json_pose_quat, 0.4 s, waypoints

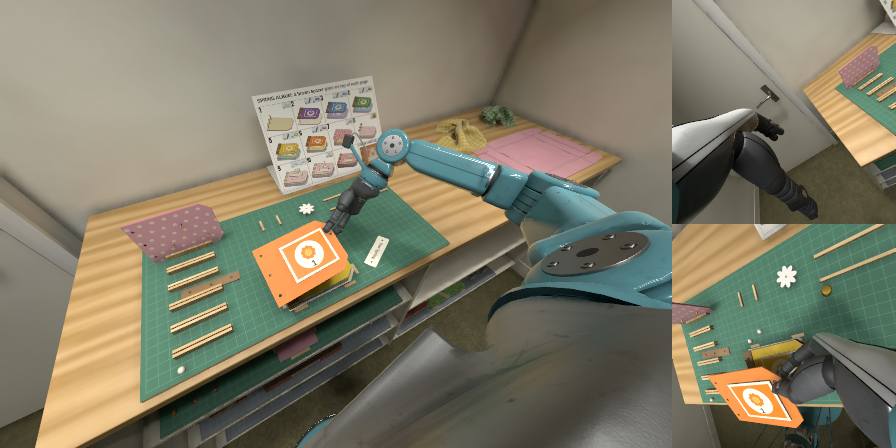R 436 -247 123, -24 94 -25, 37 -15 -92, 0, tips 14 41 124, 20 52 125, 1 51 125. L 361 417 363, 0 0 -100, -100 0 0, 96, tips 15 12 123, 21 -106 124, 4 -106 125. Base. Head -37 47. Camera 140 -48 522, 54 -41 -73, -60 -80 0
{"right": {"position": [0.436, -0.247, 0.123], "rotation": [0.612, -0.758, -0.223, -0.024], "gripper": 0.000, "thumb": [0.014, 0.041, 0.124], "index": [0.020, 0.052, 0.125], "middle": [0.001, 0.051, 0.125]}, "left": {"position": [0.361, 0.417, 0.363], "rotation": [0.000, 0.707, -0.707, 0.000], "gripper": 0.096, "thumb": [0.015, 0.012, 0.123], "index": [0.021, -0.106, 0.124], "middle": [0.004, -0.106, 0.125]}, "base": [0.000, 0.000, 0.000], "head": [-0.644, 0.821]}

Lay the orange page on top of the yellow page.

{"right": {"position": [0.438, -0.264, 0.096], "rotation": [0.647, -0.748, -0.123, 0.081], "thumb": [0.019, 0.074, 0.106], "index": [0.019, 0.030, 0.113], "middle": [0.005, 0.038, 0.118]}}
